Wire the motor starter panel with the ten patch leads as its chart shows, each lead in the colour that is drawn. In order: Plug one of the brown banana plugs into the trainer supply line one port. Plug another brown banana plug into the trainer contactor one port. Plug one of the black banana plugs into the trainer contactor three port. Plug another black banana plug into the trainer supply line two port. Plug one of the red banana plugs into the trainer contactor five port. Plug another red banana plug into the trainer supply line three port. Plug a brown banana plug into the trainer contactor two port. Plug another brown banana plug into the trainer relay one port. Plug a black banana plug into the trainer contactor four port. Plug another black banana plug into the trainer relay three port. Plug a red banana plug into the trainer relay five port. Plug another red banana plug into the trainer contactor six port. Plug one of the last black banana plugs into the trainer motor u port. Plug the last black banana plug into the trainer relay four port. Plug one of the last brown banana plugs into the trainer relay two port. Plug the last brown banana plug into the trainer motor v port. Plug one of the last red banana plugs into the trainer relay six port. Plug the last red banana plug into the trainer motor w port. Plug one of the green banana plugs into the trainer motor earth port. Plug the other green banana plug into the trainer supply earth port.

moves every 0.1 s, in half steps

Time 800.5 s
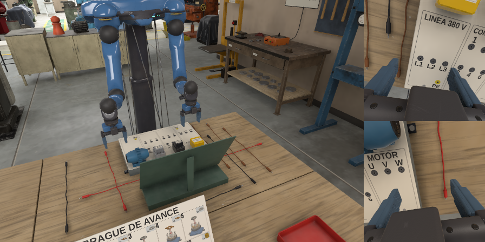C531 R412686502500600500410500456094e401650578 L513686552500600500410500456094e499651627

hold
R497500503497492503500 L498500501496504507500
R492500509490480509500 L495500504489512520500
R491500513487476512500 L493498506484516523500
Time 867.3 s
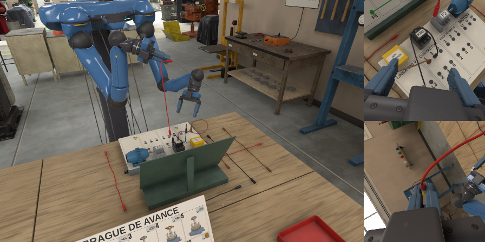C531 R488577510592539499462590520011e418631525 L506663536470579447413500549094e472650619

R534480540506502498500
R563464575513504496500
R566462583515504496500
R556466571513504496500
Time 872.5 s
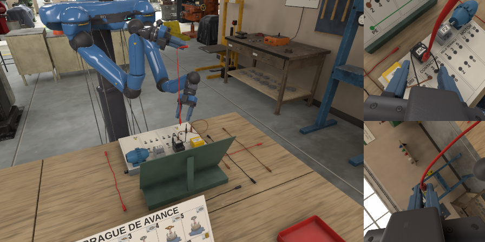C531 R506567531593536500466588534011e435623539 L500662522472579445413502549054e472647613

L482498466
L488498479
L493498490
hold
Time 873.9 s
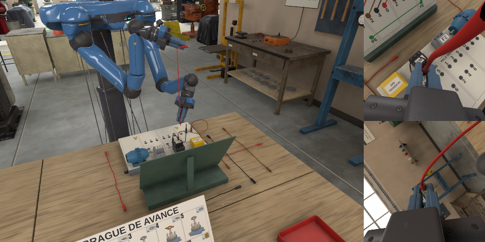C531 R506567532593536500466588534011e435623539 L497662517471577442413504549012e471647611

hold
R499504498496500501500
R498534480484498509500
R497566459471494517500
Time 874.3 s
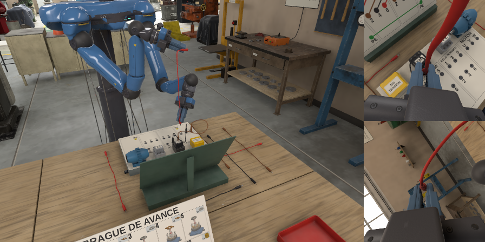C531 R506572528591540498461589525011e434625538 L497662517471577442413504549011e471647611

R491590446463490523500 L500500500
R487604439458486529500
R481612441459482531500
R476614445459480533500
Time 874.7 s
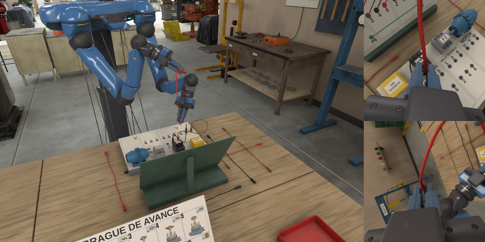C531 R502596515581558494442581493011e425632537 L497662517471577443413504549011e471647611

R472614448461476532500
R470614453466470533500
R465616458470466534500
R464616462474462533500 L502500499502498499500
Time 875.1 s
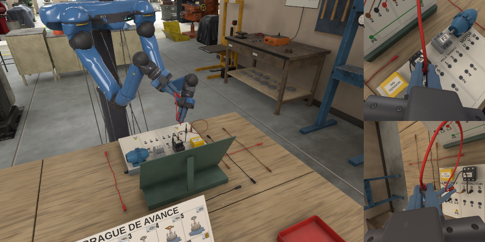C531 R495622505566575495430558459011e416639537 L497662517472577443413504548011e471647611

R462618469478456533500 L510506499516488504500
R463618480484452532500 L521514500529478508500
R469620494493446527500 L528518504540468507500
R474620512502444522500 L531518514545460506500
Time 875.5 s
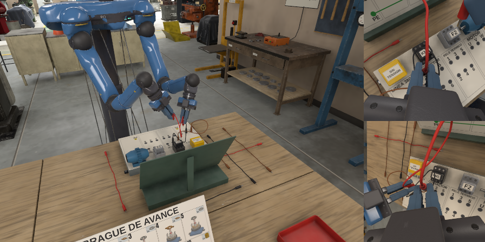C531 R488649502547588510442539428011e410643537 L502665518477588458405490529011e473643605

R475612534506454515500 L530520531545456504500
R474606555505466509500 L521526550540454501500
R474598570496480501500 L501540577527462499500
R473590572486492494500 L482554595509476495500
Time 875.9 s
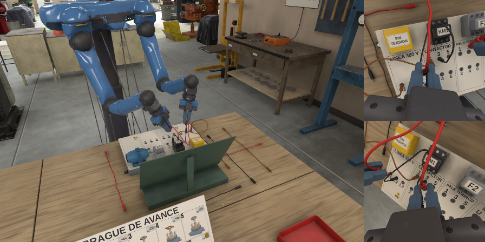C531 R483673514539590520458537417011e402649545 L505674531487596475401486496011e472644605

R476586561469500488500 L470568592491488492500
R480580545455502482500 L468572576476496490500
R485560527450502479500 L477562548465500487500
R489538512455500480500 L486546523460502484500
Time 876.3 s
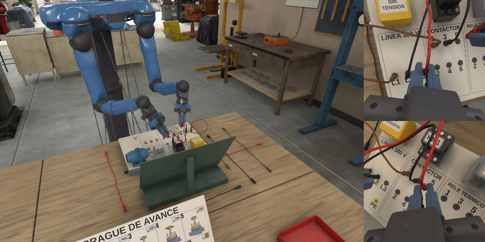C531 R479689523550586491461513409011e382657562 L499688545496590456400493495011e457655630

R493520506462498484500 L495526512466500483500
R495508506471498487500 L498512509473498487500
R499502502485498492500 L499504504485498492500
L501500502495500497500
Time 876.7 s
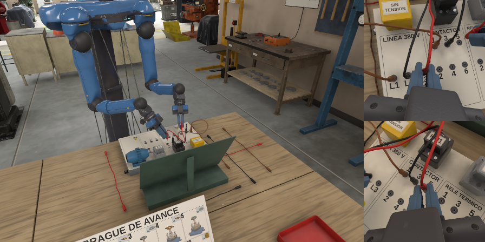C531 R478691524557579477463500407011e371658568 L499690547504581442400501495011e448657642

R500500500
hold
R500502500 L499502498498500501500
R498510501 L498510501485500500500
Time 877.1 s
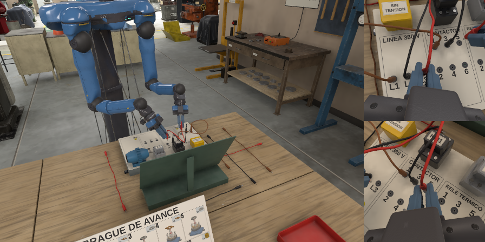C531 R478691524557579477463500407011e371658568 L499691546503580440400500495011e448658643

R498520501 L499518502477500500500
R499522502 L499520502484500501500
R499518502 L501518502494500500500
R500516500 L500516500
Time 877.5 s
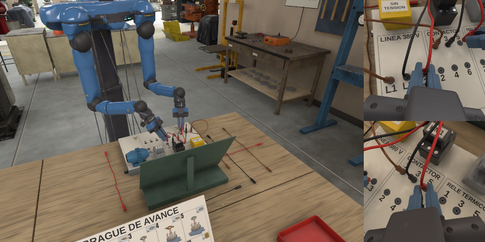C531 R477696524557579477463500407011e371658568 L499695547503573432400500495011e445658647

R501514498 L499514498
R499510498 L499512498
R498508501 L500508500
R500508500 L500508500
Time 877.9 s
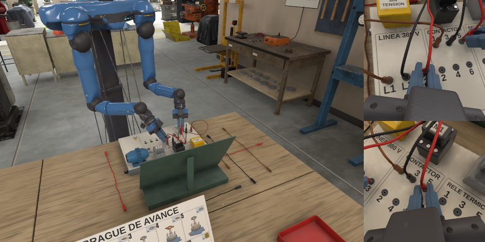C531 R477697524558578477463500407011e370658568 L499697547503573432400500495011e445658647

hold
hold
R500514500501500502500 L500514500
R500522500 L500522500
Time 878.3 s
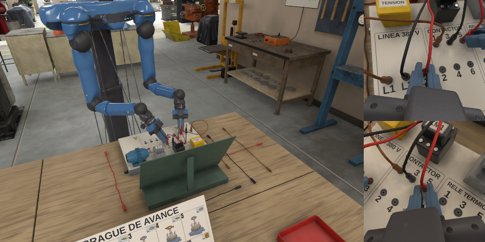C531 R477699524558578477463500407011e370658568 L499698547503573432400500495011e444658647

R500524500 L500522500
R500528500 L500526500
L501526498
hold
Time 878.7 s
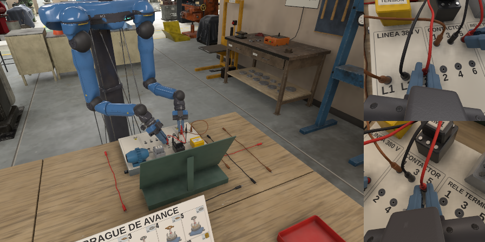C531 R477700524559577476462500407011e370657569 L499699547504572431400500495011e444657647

R500512500 L502512499
R500508500 L502508499
R500506500 L500506500
hold
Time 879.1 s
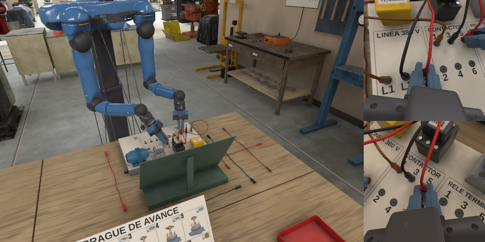C531 R478700524558578477463500407011e370658569 L499699547503573432400500495011e444658647

hold
R500500500500500500500 L502500499500500500500
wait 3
L500500500
hold
hold
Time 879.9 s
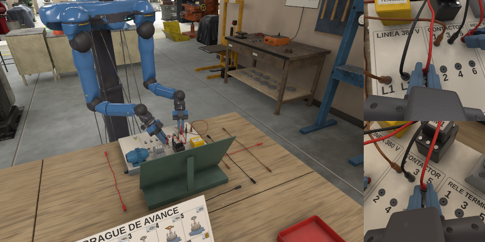C531 R478700524558578477463500407011e370658569 L499699547503573432400500495011e444658647

hold
R500500500500500500510 L500500500500500500510
hold
hold
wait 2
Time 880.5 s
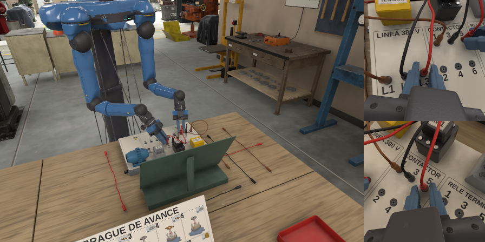C531 R478700524558578477463500407021e370658569 L499699547503573432400500495021e444658647

hold
R496494501 L497494505
R485470506501500502500 L493472521
R468448513 L480454537502502499500
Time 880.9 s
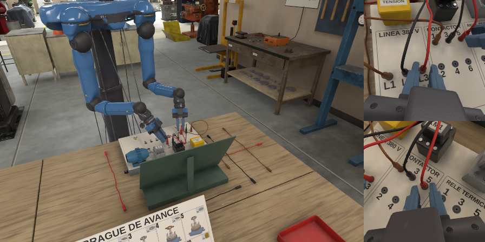C531 R475695525558578477463500407021e369658569 L498695550503573432400500495021e443658648

R448436521496496501500 L442462552501506498500
R437432518494496500500 L407480560501510498500
R447428488489502497500 L392494565501512498500
R461430459488506495500 L390500567501514496500
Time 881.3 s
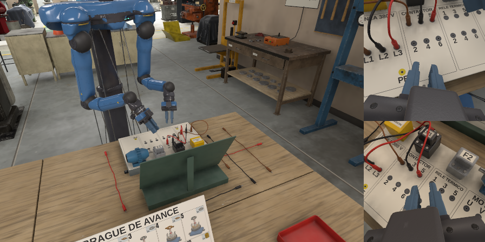C531 R463680525559576472463495407021e359657573 L477691564500574433400502503021e431655664

R474440453488508495500 L395496570501514496500
R481454464491506496500 L405482567499516496500
R490476480 L427452550496520493500
L459428524493518492500
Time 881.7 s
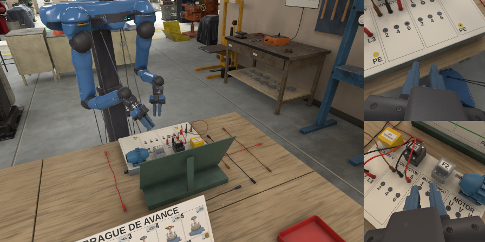C531 R460672519559573467460491409021e359657574 L459683577495573432402508516021e423645685

L511420482491512492500
L557422446490506495500
L583426434492504494500
L593428440493502492500
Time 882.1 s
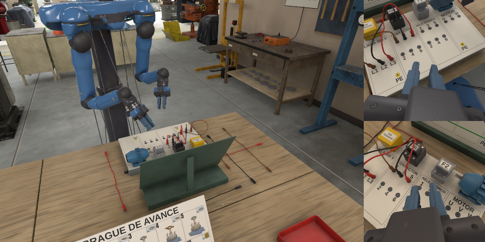C531 R460672518559573466460491409021e359657574 L472666566496569428403515519021e427652671

L596428451493500492500
L595426462493502492500
L587430471495502491500
L578438473496502493500
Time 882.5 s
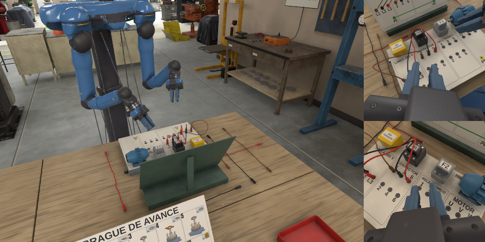C531 R460672519559573466460491409021e359657574 L492650558499566425404522520021e442657649

L561448472494506495500
L542460473493506496500
L520480484
L505494496
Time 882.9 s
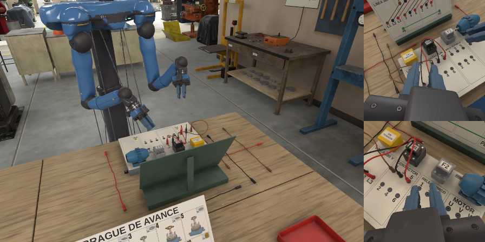C531 R460672518559573467460491409021e359657574 L500644553498563422406524522021e453657639

hold
hold
B500501499
B503504492
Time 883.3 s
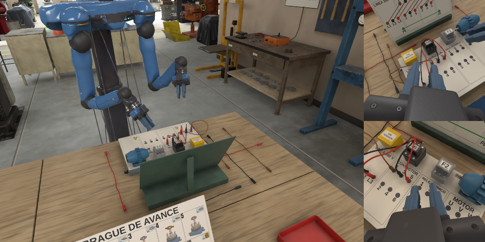C531 R459672518559573466459491409021e359657575 L500644553498563422406525522021e454657639

B508509480
B514515467
B519520455
B524525445
